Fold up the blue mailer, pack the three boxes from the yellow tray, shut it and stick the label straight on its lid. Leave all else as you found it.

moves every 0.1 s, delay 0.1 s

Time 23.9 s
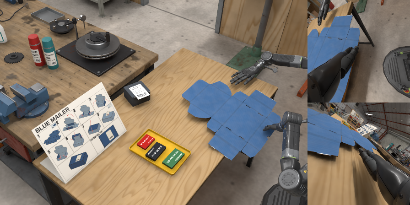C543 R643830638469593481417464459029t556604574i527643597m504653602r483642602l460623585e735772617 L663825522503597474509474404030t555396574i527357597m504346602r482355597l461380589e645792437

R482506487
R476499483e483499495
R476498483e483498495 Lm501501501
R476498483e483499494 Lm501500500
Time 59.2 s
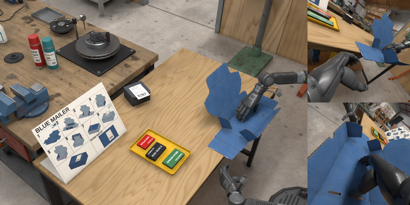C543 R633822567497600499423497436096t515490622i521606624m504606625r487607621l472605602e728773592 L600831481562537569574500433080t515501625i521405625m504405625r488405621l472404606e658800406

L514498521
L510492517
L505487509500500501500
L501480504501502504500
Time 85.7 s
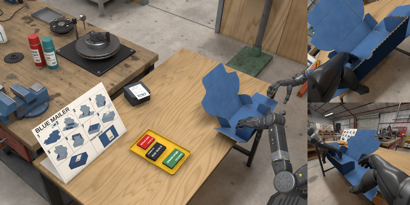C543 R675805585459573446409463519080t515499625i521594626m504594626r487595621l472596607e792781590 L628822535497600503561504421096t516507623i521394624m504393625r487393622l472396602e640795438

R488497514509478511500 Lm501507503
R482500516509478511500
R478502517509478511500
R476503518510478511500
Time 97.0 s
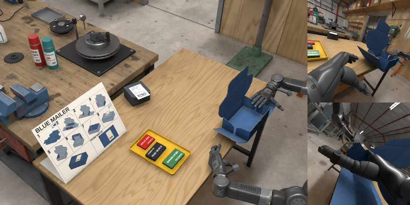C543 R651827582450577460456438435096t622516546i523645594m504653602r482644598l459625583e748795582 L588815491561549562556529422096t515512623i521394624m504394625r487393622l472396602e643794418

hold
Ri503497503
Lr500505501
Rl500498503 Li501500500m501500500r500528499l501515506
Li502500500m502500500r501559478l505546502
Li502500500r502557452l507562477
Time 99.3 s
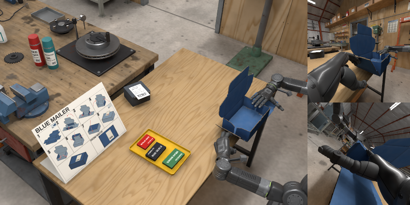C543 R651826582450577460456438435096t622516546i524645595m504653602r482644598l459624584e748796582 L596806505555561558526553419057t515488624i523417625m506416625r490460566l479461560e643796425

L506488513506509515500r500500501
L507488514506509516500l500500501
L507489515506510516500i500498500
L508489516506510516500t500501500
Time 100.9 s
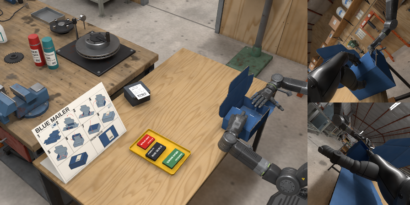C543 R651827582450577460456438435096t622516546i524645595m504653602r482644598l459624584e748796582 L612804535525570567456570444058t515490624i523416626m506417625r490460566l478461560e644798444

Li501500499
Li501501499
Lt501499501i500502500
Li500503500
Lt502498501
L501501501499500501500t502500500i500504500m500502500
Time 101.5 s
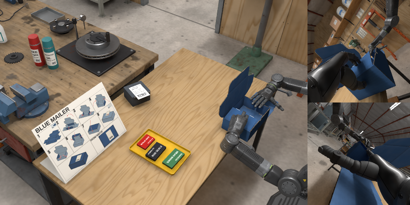C543 R651827582450577460456438435096t622516546i524645595m504653602r482644598l459624584e748796582 L612805535522569569457570444061t514491625i524415625m506417625r490460566l478461560e646800443

L501502502496498506500t501501500i500506500m500505500
L501504503493496512500
L501506502491495516500i499506500m500505500
L501505501490495517500i499502500m500505500
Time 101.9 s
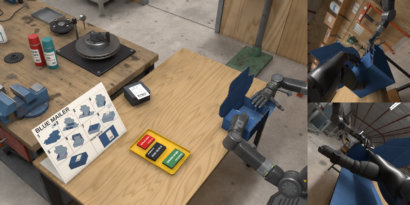C543 R651827583450577460456438435096t622516546i524645595m504653602r482644598l459624584e748796582 L612806536512575565451561438058t515492625i524417625m506421625r490460566l478461560e646800441

R501502499i501498503 L501506501490495518500i499500500m500505500
R501501499 L502507502491496518500t500497500i500502501m500501500
R501500499 L502509501493496518500t500492500i500504500m500503499r500500498l501500499
R500499499l499500500 L502509501495496517500r500500497l501500498
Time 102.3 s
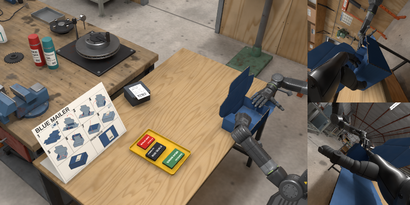C543 R652826582450577460456438435096t622516546i524645595m504653602r482644598l459623585e749796582 L612809536487583555443539428054t515491625i524419626m506424625r490460566l478461560e646800437

L501508500496496513500t500493499i500505499m500504499
L500507499496498508500t500495499i500505500m500505500l500500498
Rl500499501 L499506499497500505500t500495499i500505500m500505500
Ri503499501l502499501 L498505499497500503500t500496500i500505500m500505500r500499499
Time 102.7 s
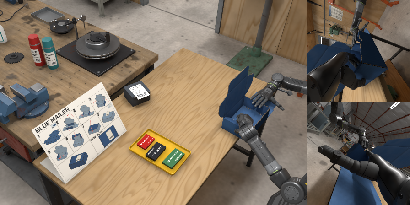C543 R652826582451577460456438435096t622516546i524644596m504653602r482644598l458623585e749795582 L612812536471582549440525424041t515482624i523424625m506429624r490460563l479461557e647801434

L498504499t500496500i500505500m500504500
Lt500496500m500504500
L498501498t501495500i500504500m500505500
L498500497502500498500t501494499i500504500m500506499
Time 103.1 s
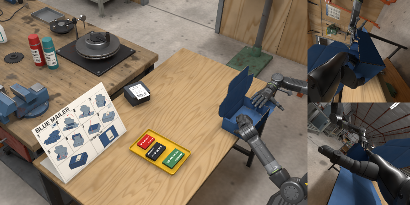C543 R651826582451577460456438435096t622516546i526644596m504653602r482644598l460623585e749795582 L611813536470583548440522423034t515479624i524429625m506432625r490459563l479461557e647801434

L498500497503500497500t501492499i500505500m500506499r500500499l500499499
L497500498503500497500t501491498i499506499m500507498
L497499498503500498500t502490499i499506499m499508498r500500499
Ri500499501 L497499497504500498500t501490498i499506498m499509497r500500498l501500499
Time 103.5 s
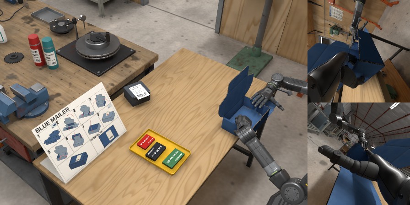C543 R651826582451577460456438435096t622516546i526644596m504653602r482644598l460623585e749795582 L610814535473582551441527424025t515474623i523433625m507435625r490459562l478460556e647801434

L498499497504500497500t501490498i500505499m499509497r500499498l501500498
L498498497504500497500t501489498i500505500m500510497
L498498497503500498500t501489498i500504500m500510497
L498498497503499498500t502489497i499506499m499511496r500500499
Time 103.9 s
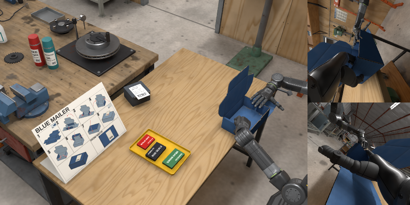C543 R651826582451577460456438435096t622516546i526644596m504653602r482644598l460623585e749795582 L609813535476580555442533426014t515469623i523439624m507439625r490458560l479460554e648801433

Lt502488496i499506498m499512495
L500498499501500499500t502488497i500506499m499513495
Lt502487497i500505499m499513495l500499499
Lt502485495i500505498m499514494
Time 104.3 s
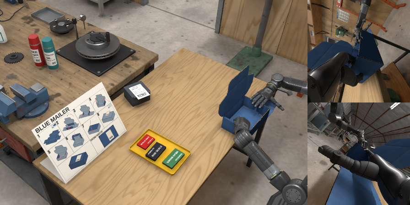C543 R651826582451577460456438435096t622516546i526644596m504653602r482644598l460623585e749795582 L609813534477579556442536426007t515466623i523444623m506442625r490459559l479460554e649802433

Lt502483494i499506498m499515493r500499499
Lt502482493m499516492
Lt503481493i499506498
Rt501503498 L501499500498500500500t503480493i499506498m500515493r500500498l500500499
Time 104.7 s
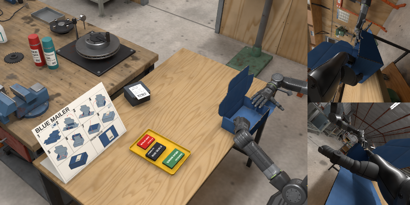C543 R651826582451577460456438435096t622516546i526644596m504653602r482644598l460623585e749795582 L609813534477579556442536426005t514465623i523446623m505443625r490458559l479459553e649802433

L500500501492501500500t503484495i499504499m501513494
Rt500501500 L500500502486501500500t503488496i500502500m501512495r499499498l500499498
Rt500498501 L501500502484501499500t502490497i500501500m499510496
Ri501499501 L501500502484501499500t501491498m499509496
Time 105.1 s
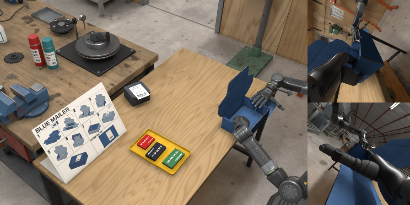C543 R651826582451577460456438435096t623518545i526644596m504653602r482644598l460623585e749795582 L609814534478586545441525423005t516466623i523446624m507445625r490457556l478458551e645799435

L500501502484501500500t501492498i500499500m499508497
L500503501487501500500t501493498m500507497
L500507500493500500500
L500510499t501494498m499506497
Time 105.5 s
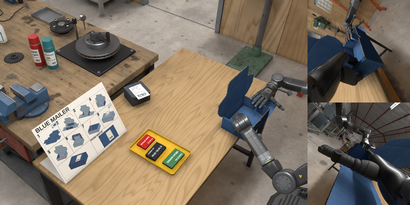C543 R652826582451577460456438435096t623516546i526644596m504653602r482644598l460623585e749795582 L609814535478594528440510421006t515466624i523445624m507445625r490457556l478458551e639793440

L500511499
L500512498t502495499
L500513498
R500500500 L500514498
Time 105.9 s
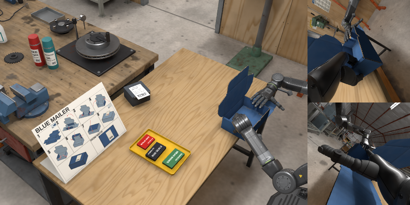C543 R652826582451577460456438435096t623516546i526644596m504653602r482644598l460623585e749795582 L609816535477593528440509420006t515467624i523445624m506446624r489456555l478458551e639794441

Lt501494498m500504499
L500511498
L500508497
L500504497
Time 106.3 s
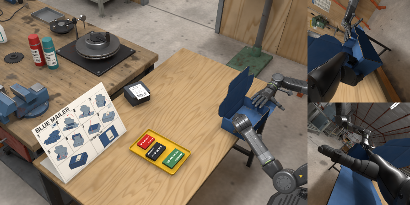C543 R652826582451577460456438435096t623516546i526644596m504653602r482644598l460623585e749795582 L609816535477593528440509420007t515467623i523445624m507446625r489456555l478458551e639794441

L500501498
L500500498
L500500498500500499500
hold
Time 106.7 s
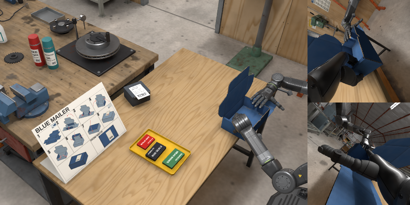C543 R652826583451577460456438435096t623516546i526644596m504653602r482644598l460623585e749796582 L609816535478594527440509420007t514467623i523445624m507445625r489457556l478458551e638793441

hold
R500492499 Lt501495499
R502485500 Lt500498500m500502500
R506481504 Lt500501500m500499500
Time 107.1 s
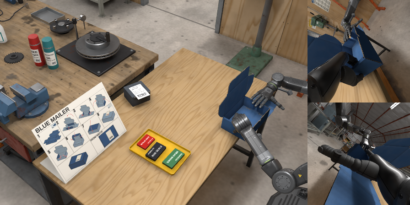C543 R652824582451578460456439435096t623516546i526643597m504653602r482644598l460622586e749795583 L609815535478594527440509420007t514467623i523445624m507445625r489457556l478458551e638793441

R511483508 L501498499t500501500i500498500m500499500
R520483514498502499500 L502484498t500502499i500497500m500498499
R527484518494504497500 L502469497t500502500i500497500m500498500
R530486517489508494500e529495507 L503461498500499500500t500505500i500494501m500494500r500500501l500500501
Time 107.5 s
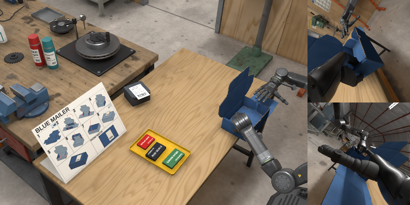C543 R658818587451578460454438437096t623516546i527643597m504653602r482644598l460622586e754794585 L609812534479594527440509420011t514469623i523443624m507443625r489457556l478458551e638793441

R527489513484511491500e530497504 L504465499500498499500i500492501m500490500r500501502l500502504
R523492510481513489500 L505474501500492498500t501503501i501493501r501503504l500501503
R520495508481513488500 L507485503499486496500i501495501r501504505l501502505
R518496507481514488500 L508491507499481494500r500501506l500500503
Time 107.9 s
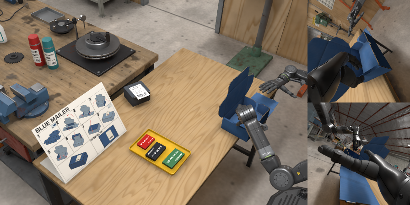C543 R669814592454573450437433461096t623516546i527643597m504653602r482644598l460622586e766793587 L610799534478594525447510416025t515474624i524435625m507433625r490459559l478459554e635789442

R518497506482514489500 L509495508499478494500i500499500r500500504l500500503
R518497505482514489500 L510497509499476494500r500499503l500500502
R518496505482513489500 L510498508499476494500r500500502e511510512
R518496505481513489500 L510498508499476493500l501500501
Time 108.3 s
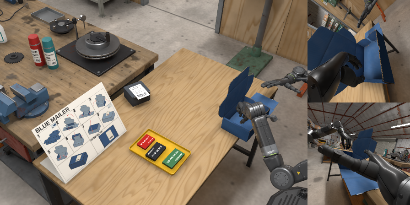C543 R676812595454566440421439493096t623516546i527643597m504653602r482644598l460622586e778793585 L614798538480597516477511403026t515474624i524433625m507433625r490460565l478460558e637791444

R518496505482513489500 L509498509499476493500l501500501
R518497505482514489500e530489499 L509498509499475494500
R518497505482513489500 L509498508499476494500l500501501
R518497505481513489500 L509498508499476493500
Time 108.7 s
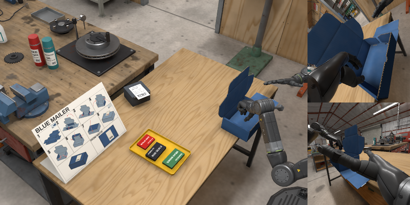C543 R684811597451556433414455524096t623516546i527643597m504653602r482644598l460622586e790790584 L618797541485599508513510401026t515474624i524433625m507433625r490460566l479460559e641795451

R518496504481513489500 L508497508499476493500
R518497504482514488500 L508497508498476494500e503497518
R518497504482514488500 L509498508498476494500e494490513
R518496505482513489500 L508498508499475494500e490486512
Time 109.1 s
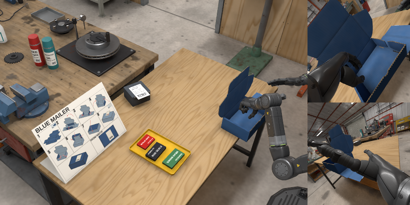C543 R691809599446545429416479550096t623516546i527643597m504653602r482644598l460622586e801783583 L622797545493600502547505412026t515474624i524433625m507433625r490460566l478461560e645796459

R517497504483512490500 L507499507499477494500e490486512
R510498502489508494500 L505499504499486496500e494491509
hold
L500499499500499499500
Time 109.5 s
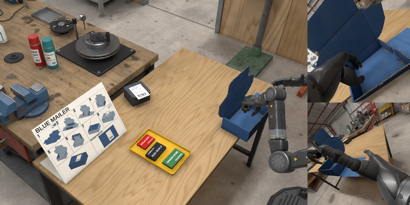C543 R697808601440537429423500564096t623516546i527643597m504653602r482644598l460622586e810773584 L625796547500600500568500427026t515474624i524433625m507433625r490460566l478461560e641791463

hold
R500499499
R500499499500500499500
hold
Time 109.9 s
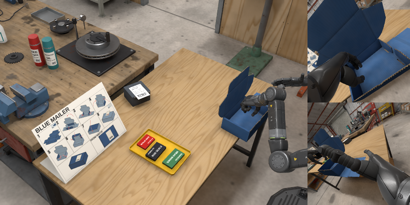C543 R696808601440537429423500564096t623516546i527643597m504653602r482644598l460622586e810773584 L625796547500600500569500427026t515474624i524433625m507433625r490460566l478461560e641791463

L499499499
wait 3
Rt499498504i500499502
Rt488487528i499491510m501493506r500492508l500499502
Rt466476552i498479519m502481515r502452523l502480515
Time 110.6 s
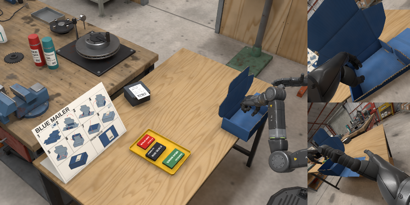C543 R696808601441538429423500564096t622516547i527643597m504653602r482644598l460622586e810773584 L625796547500600500569500427026t515474624i524433625m507433625r490460566l478461560e641791463

Rt438475561i498471522m502466520r506410504l511438515
Rt414485546i498473516m501467515r507412463l517422483
Rt429496524m501477508r504451447l513445459
Rm500487502r502488465l510481465
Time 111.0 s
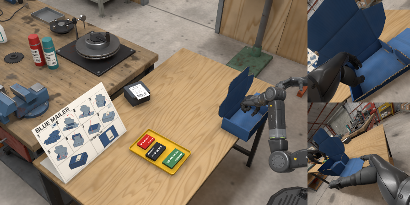C543 R696808601441538429423500564096t557486616i524613621m506620623r488552602l468557598e810773584 L625796547500600500569500427026t515474624i524433625m507433625r490460566l478461560e641791463

Rt485501501i500501500l504498486
Rm500497500l502500494
Rt498500500r500500499l501501496 Lt500501500i500498500
Lt500509501i500488502m499494501r500500503l501500501
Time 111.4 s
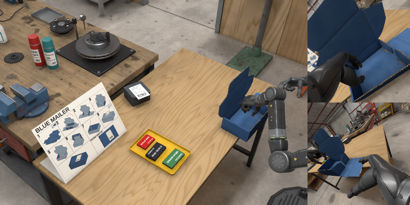C543 R696808601441538429423500564096t516487623i523605625m506607625r490540567l479538562e810773584 L625796547500600500569500427026t515474624i524433625m507433625r490460566l478461560e641791463

Lt500522502i499475502m499481502r499498527l502503513
Lt500530500i498471500m498474502r496472551l499491538
Lt500528497i497475497m498472500r496447549l493459546
Lm498480498r498439524l492435526
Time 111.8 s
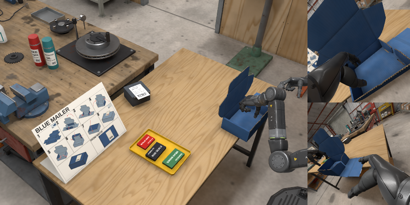C543 R696808601441538429423500564096t515488623i523606624m506607625r490540566l479539560e810773584 L625796547500600500569500427069t515495626i523408628m506415627r489456598l480464578e641791463

Li499494498m499488498r501467505l493449503
Lr501484498l500479495
Lr501492499l501493497
Lr500494499
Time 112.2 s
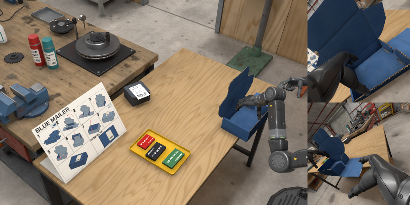C543 R696808601441538429423500564096t515488623i523606624m506607625r490540566l479539560e810773584 L625796547500600500569500427096t515512623i521395624m504394626r487399623l471401605e641791463

Rt500504501i500493501m500495500 L498504500t500496501i500504501m500504499r500503499l500499500e498499497
Rt500510501i500488501m500490500 L493514504t500492502i500502501m500501500e497499495
R500506499t500511501i500487500m500488500 L490523506t500497501i500501500m500501500r500501500l499500500e500502495
R499523498t500512500i500489500m500488500 L493529505m500502500r500500501l500501500
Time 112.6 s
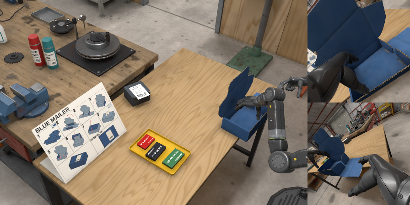C543 R696808601441538429423500564092t515493624i523598626m506601625r490540566l479539560e810773584 L624799548500600500568500427095t515508624i521399626m504396625r488398621l472399604e641790462

R498538498t500512500i500495500m500488500 L497531502m500503500r500501500
R498544497t500506500i500494500m500494500e485530487 L499533500l500501501
R498539496t500506500i500495500m500495500e486525489 L499532499m500501500l500499500
R496528495i500499500m500499500e488518492 L500529498
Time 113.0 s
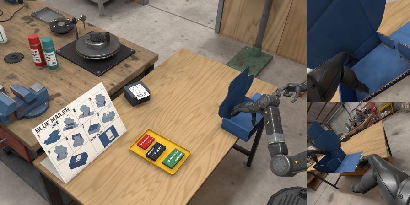C543 R696822600441537429423500564065t515507624i523587625m506587625r490540566l479539560e806782580 L622812550500600500568499427093t515508624i521401626m504398625r488399622l472399604e643794459

R493518492t500501500i500499500m500499500e491513495 L500524499
R489508489t500502500i500498500m500499500e493508497 L500518499
R487503485500500500500t500506500i500496500m500496500r500500498l500500498e495505499 L500513499
R484498483t500501500i501500500m500499500r499500500l500500499 L500511498
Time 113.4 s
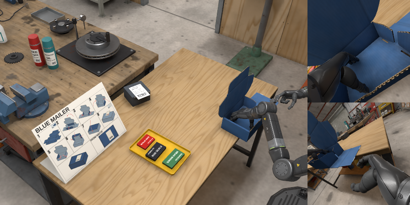C543 R693831597441538429423500564060t515509624i523584625m506585625r490540566l479539560e802788577 L622821550500600501569501427093t515508624i521401626m504399625r488399621l472399604e646797457

R485495486i500501500m500499500r500500501 L500510498
R489489491i500501500r500500501l500500501 Li501495498
R494482496502499501500 Lt501499500i501494498
R497476498506496503500 Lm501499502
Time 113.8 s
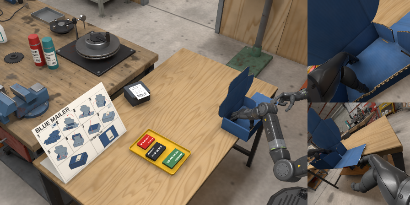C543 R688829592441537429423500564057t515511624i523583625m506583625r490540566l479539559e801788578 L622822550499600502569502427093t514508624i521401626m504399624r488399621l472399604e646797456

R497473500511493505500 Li501493498
R495476500513491507500 Lt501498501
R494481500514491508500 Li500497499
R493483500515491509500 Li499502501
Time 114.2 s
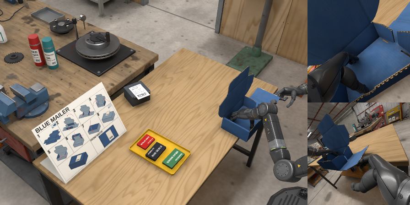C543 R687819591444543429418487556058t515511624i523583625m506583625r490540566l478539560e801786580 L622822550498600502569502427096t515508624i522395625m504399625r488399621l472399604e646798456

R491483500515490509500i501500500 Li499500500
R490483500514490509500 Lt501494502i500502501m501500501
R489484499514491508500e487502506 Lt501490502i500503501m500502501
R487485498515491508500e487501507 L500510498498500498500i500503501
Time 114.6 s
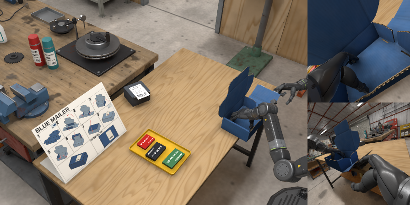C543 R684813591448551432415466539057t515511624i524583625m506583625r490540566l478539560e797788581 L622822550498600502569503427095t515508624i521396625m504399625r488399621l472399604e646798456

R486485498515490508500i500501500 Lt500492502
R485486498514491508500
R483487498514491508500i500502500
R482488497514491508500
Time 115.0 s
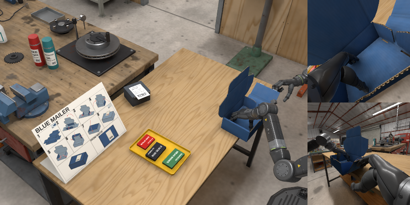C543 R680807591450559437416450519057t515511624i524582625m506583625r490540566l478539560e791789583 L622822550498600502569502427092t514506625i521399626m503399625r488399621l472399604e646798456

R481488496515491508500
R480489496515491508500
R479490496515490509500i500503500
R479491495514490508500
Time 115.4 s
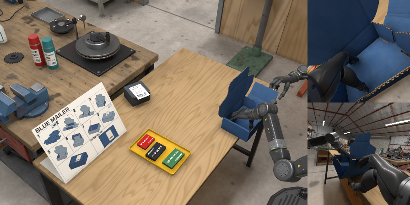C543 R672803590451567444421438496057t515511624i524582625m506583625r490540566l478539560e782791586 L622822550498600501569502427092t514506625i521399626m503399625r488399621l472399604e646798456

R479492493514491508500
R478492492514491508500
R477494490514491508500
R475495488514491509500
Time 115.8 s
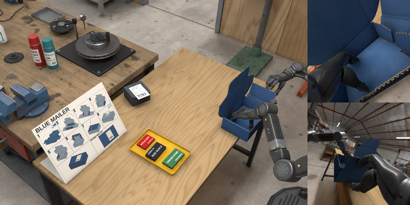C543 R664799587450572451432433472058t515511624i524584625m506583625r490540566l478539560e771792587 L622822550498600501569502427092t514507625i521399626m503399625r488399621l472399604e646798456

R474497486512491509500
R475500484509492508500e475501498
R477505482506495507500e481504495
R480509482505500506500i501500500
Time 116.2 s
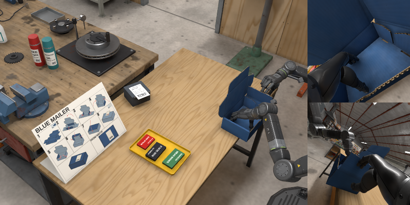C543 R654798582447573457445432452058t515511624i524584625m506583625r490540566l478539560e760792587 L622822550498600501569502427092t514507625i521399626m503399625r488399621l472399604e646798457

R482513483505505506500
R485517485505507507500i500501500
R488516488504507506500
hold
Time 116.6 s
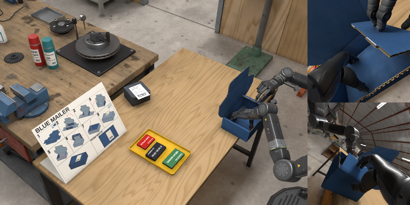C543 R647803576438570464450430449058t515510624i524584625m506583625r490540566l478539560e757797582 L622822550498600501569502427092t514507625i521399626m503399625r488399621l472399604e646798457

R497503498
hold
Ri499499501
R498501500501501500500i499498500m500498500
